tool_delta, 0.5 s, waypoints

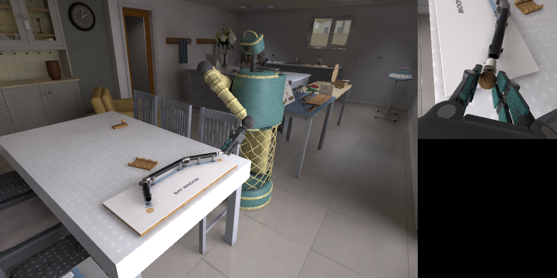R 129 662 1315, -58 78 -24, -37 0 93, 33. Base. Camera 1483, 1 40 91, 100 -2 0

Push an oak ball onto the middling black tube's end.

R513503515499501502490 B500500500
